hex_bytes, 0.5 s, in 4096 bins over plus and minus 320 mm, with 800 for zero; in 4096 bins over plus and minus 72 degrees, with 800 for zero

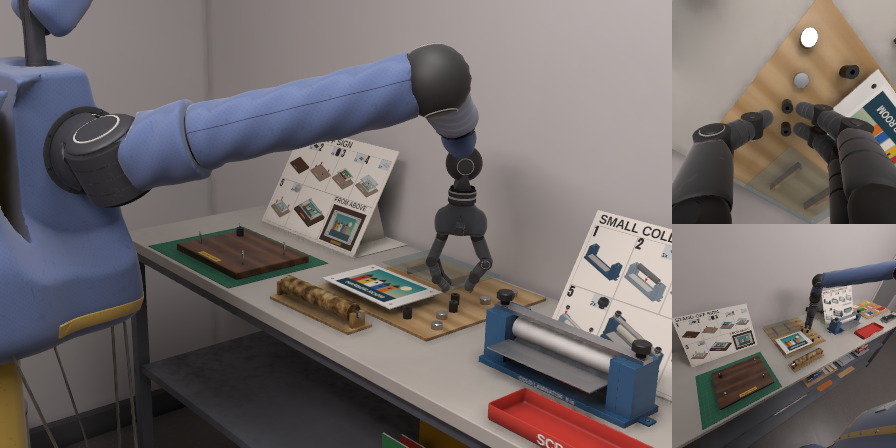R 272 689 1880, -1 100 0, -97 0 22, 27, tips 0 -26 177, 15 24 178, -15 24 178. Camera 766, 0 29 96, 100 -1 0

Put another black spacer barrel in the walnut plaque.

80B80E8E7800800801D24800800800800800800800800800
